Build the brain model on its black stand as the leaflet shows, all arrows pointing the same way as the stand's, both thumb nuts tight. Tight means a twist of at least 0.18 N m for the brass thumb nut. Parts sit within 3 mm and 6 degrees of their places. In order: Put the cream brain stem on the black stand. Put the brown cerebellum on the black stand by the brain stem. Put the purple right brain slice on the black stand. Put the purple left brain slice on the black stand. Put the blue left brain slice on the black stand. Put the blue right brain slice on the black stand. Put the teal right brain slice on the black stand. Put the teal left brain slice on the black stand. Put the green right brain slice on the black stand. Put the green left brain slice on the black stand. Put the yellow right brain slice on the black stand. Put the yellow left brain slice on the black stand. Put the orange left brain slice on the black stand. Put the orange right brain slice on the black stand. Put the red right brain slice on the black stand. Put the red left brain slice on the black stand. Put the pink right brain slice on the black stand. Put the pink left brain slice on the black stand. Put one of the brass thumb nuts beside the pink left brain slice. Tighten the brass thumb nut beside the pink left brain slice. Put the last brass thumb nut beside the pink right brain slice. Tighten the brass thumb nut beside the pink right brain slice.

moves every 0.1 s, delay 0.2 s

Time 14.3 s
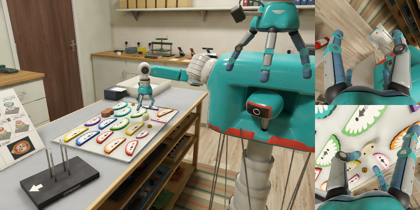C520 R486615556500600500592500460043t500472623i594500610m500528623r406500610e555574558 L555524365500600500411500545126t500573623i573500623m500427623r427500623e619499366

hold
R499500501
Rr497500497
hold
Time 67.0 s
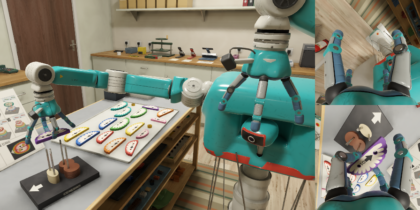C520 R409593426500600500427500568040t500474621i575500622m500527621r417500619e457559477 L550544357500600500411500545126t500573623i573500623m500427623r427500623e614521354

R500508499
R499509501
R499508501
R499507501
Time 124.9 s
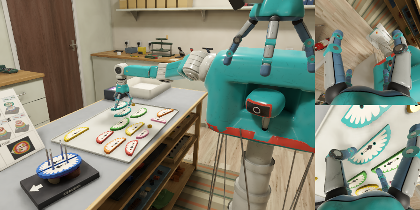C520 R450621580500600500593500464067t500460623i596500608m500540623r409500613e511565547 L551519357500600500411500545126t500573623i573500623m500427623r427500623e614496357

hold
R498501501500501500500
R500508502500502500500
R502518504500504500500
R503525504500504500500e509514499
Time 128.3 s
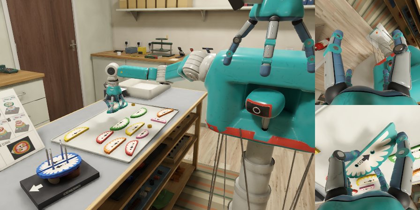C520 R440615551500600500600500500049t500469622i580500620m500531622r415500618e510567546 L551519357500600500411500545126t500573623i573500623m500427623r427500623e614496357

R480487440500463500500
R481487440499462499500
R482487441499461499500
R483487441499461500500
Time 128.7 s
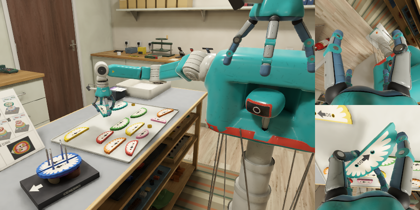C520 R432609525500600501587500550049t500469622i580500620m500531622r415500618e500565541 L551519357500600500411500545126t500573623i573500623m500427623r427500623e614496357

R483486440499461500500e470478479
R484486440500461500500e470475476
R484486440500461500500e470476471
R485487440499462499500e471479466
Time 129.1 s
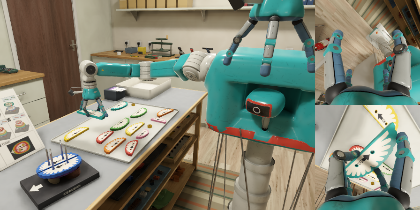C520 R424603499500600500544500590049t500469622i580500620m500531622r415500618e486558533 L551519357500600500411500545126t500573623i573500623m500427623r427500623e614496357

R485487440499464499500e473480462
R486489444499468500500e478482463
R488492451499473500500e482486466 Le508501493
R489494456499477500500
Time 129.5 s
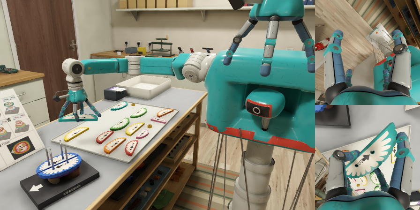C520 R416597473501600501488499599049t500469622i580500620m500531622r415500618e472549518 L551519357500600500411500545126t500573623i573500623m500427623r427500623e614496357

R489495458499479500500e486491467
R489496458499481500500
R489496457499482500500
R489498454499482500500
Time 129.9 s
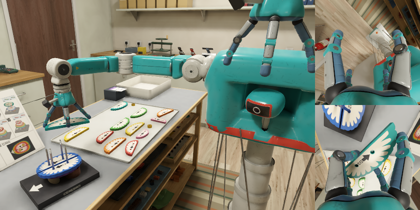C520 R412594453501600501452500588049t500469622i580500620m500531622r415500618e463545502 L551519356500600500411500545126t500573623i573500623m500427623r427500623e614496357

R490499455499484500500
R493499464500489501500
R495499478500493501500
R497499491
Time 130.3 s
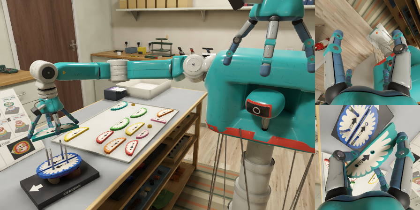C520 R407593433501600500431501572049t500469622i580500620m500531622r415500618e458550482 L550519356500600500411500545126t500573623i573500623m500427623r427500623e614496357

hold
hold
hold
hold
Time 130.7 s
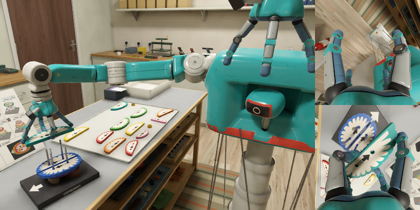C520 R406592427500600500426500568049t500469622i580500620m500531622r415500618e458550476 L551519356500600500411500545126t500573623i573500623m500427623r427500623e614496357

hold
hold
hold
R498500500
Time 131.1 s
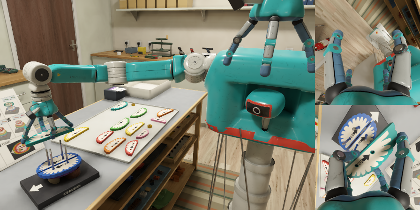C520 R406592427500600500426500568049t500469622i580500620m500531622r415500618e458550476 L551519356500600500411500545126t500573623i573500623m500427623r427500623e614496357

hold
hold
hold
R504500496
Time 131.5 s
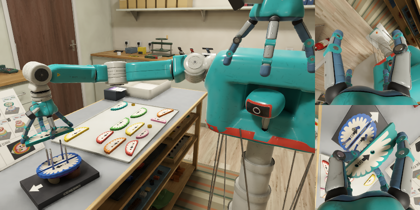C520 R406592427500600500427500568049t500469622i580500620m500531622r415500618e458550476 L551519356500600500411500545126t500573623i573500623m500427623r427500623e614496357

R509501492
R508504493
R505506495
R502507498
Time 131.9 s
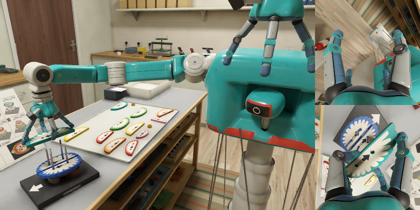C520 R408593425500600500426500568049t500469622i580500620m500531622r415500618e458551476 L551519356500600500411500545126t500573623i573500623m500427623r427500623e614496357

R499507500
R498507501
R499506501
R499504501
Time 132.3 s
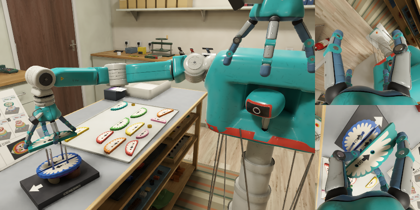C520 R409596423500600500426500568049t500469622i580500620m500531622r415500618e458552476 L551519356500600500411500545126t500573623i573500623m500427623r427500623e614496357

hold
hold
R498503501
R498506501
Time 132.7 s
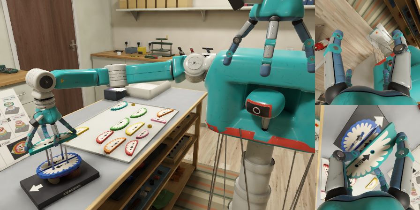C520 R409597423500600500427500568049t500469622i579500620m500531622r415500618e458553476 L551519356500600500411500545126t500573623i573500623m500427623r427500623e614496357

R499508501
R499507500
R499504500
R499502501
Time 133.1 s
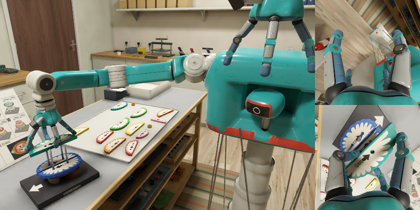C520 R409599423500600500427500568049t500469622i579500620m500531622r415500618e458554476 L551519356500600500411500545126t500573623i573500623m500427623r427500623e614496357

hold
hold
R498508501
R498518501
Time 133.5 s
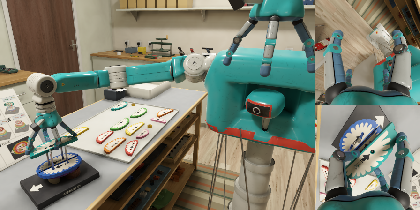C520 R409601423500600500426500568049t500469622i579500620m500531622r415500618e458554476 L551519356500600500411500545126t500573623i573500623m500427623r427500623e614496357

R499525501
R499526501
R499523501
R498518501t500527488i497500501m500464481
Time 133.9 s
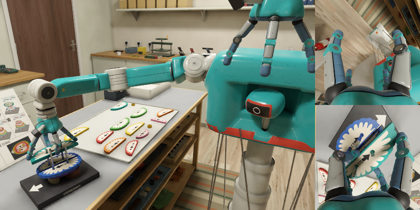C520 R409607423500600500427500568049t500469622i579500620m500531622r415500618e459557476 L550519356500600500411500545126t500573623i573500623m500427623r427500623e614496357

R498509501t500510497i499500500m500486496
Rt500499500i501500500m500501500
R499500500t500498500i500500501m500502500
Rt500497500i499500501m500503500
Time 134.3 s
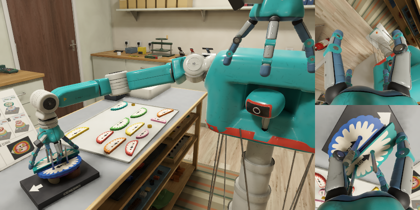C520 R409615423500600500427500568050t500468622i579500620m500531622r415500618e459560476 L550519356500600500411500545126t500573623i573500623m500427623r427500623e614496357

Rt500497500m500503500
Rt500497500
Rt500499500
hold
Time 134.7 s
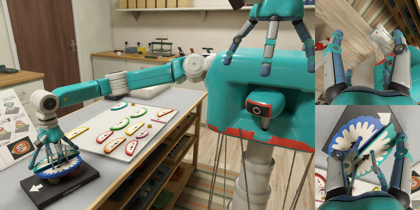C520 R409615423500600500427500568058t500464622i580500620m500535622r415500618e459561476 L551519356500600500411500545126t500573623i573500623m500427623r427500623e614496357

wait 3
R498491501
R498481501e499493503
R499471500t500499500i504500498m500502500r497500498e498489503
R499466500t500498500i510500494r495500496e497484502
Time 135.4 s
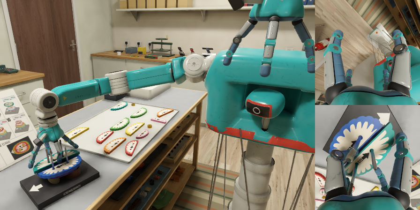C520 R409612423500600500426500568059t500464622i579500620m500536622r415500618e459560476 L550519356500600500411500545126t500573623i573500623m500427623r427500623e614496357

R499463501t500498501i511500493m500503501e497483502
R499465501t500498501i510500493r491500493
R498472501i508500494r491500493
R499481501i507500494r492500494
